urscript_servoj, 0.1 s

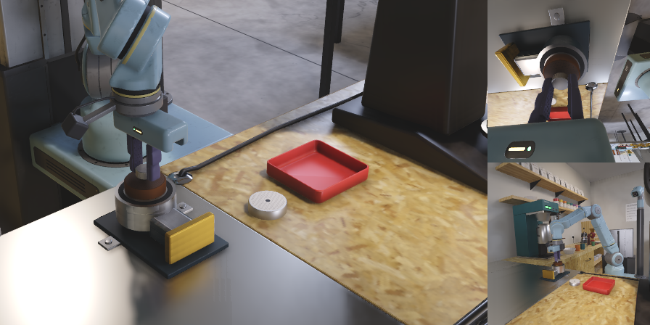R joints 44 21 15 96 -28 76 -142, 466 -261 1021, -1 -1 -100, -100 -7 1, 23. Torso joints 441. Camera 1244 -851 1597, -60 62 -51, 70 71 3
servoj([0.7683, 0.3587, 0.2665, 1.6750, -0.4832, 1.3257, -2.4843])
rq_move(173)
set_torso([0.441])

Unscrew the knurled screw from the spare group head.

servoj([0.7967, 0.3647, 0.3023, 1.6645, -0.5019, 1.3364, -2.6753])
rq_move(208)
